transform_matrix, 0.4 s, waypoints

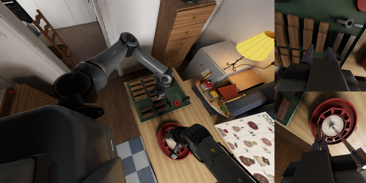R 381 -10 170, -1 0 -100, 81 -59 0, 11. L 449 312 80, 0 0 -100, 3 -100 0, 47. Base. Camera 180 59 824, 14 42 -90, 95 -32 0
right matrix: 0.586 0.811 -0.007 0.381 0.811 -0.586 -0.002 -0.010 -0.006 -0.004 -1.000 0.170; gripper: 0.011
left matrix: 1.000 0.026 0.004 0.449 0.026 -1.000 -0.003 0.312 0.004 0.003 -1.000 0.080; gripper: 0.047
base: 0.000 0.000 0.000

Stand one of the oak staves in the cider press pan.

right matrix: 0.586 0.811 -0.007 0.381 0.811 -0.586 -0.001 -0.010 -0.005 -0.005 -1.000 0.170; gripper: 0.000
left matrix: 1.000 0.023 0.007 0.449 0.023 -1.000 -0.003 0.312 0.007 0.003 -1.000 0.067
